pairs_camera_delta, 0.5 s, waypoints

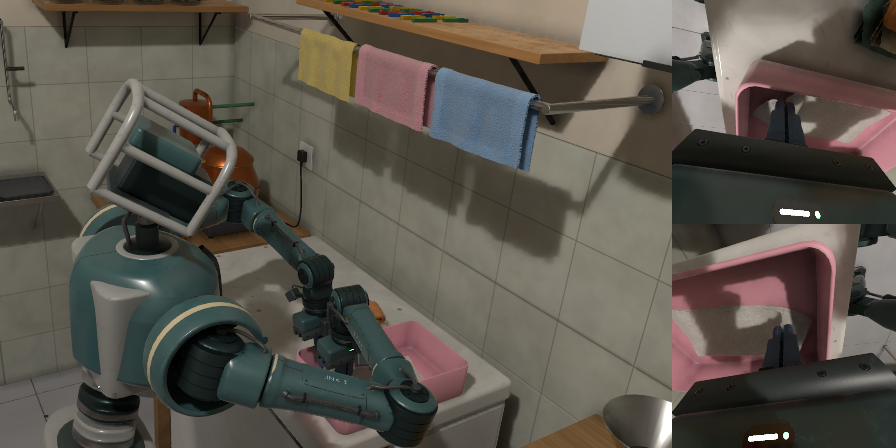R 15 326 1447, -5 84 53, -84 25 -48, 2. L -26 296 1512, 7 94 33, 85 -23 47, 2. Base. Camera 927, 8 -92 -39

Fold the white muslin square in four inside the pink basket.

R: position x=+6 y=-6 z=+0 rotation rx=-0.1 ry=-0.1 rz=+0.5 grip=-2 | L: position x=+6 y=-6 z=+1 rotation rx=-0.2 ry=+0.0 rz=+0.4 grip=-2 | base forward=+0 left=+0 turn_left=+0.0
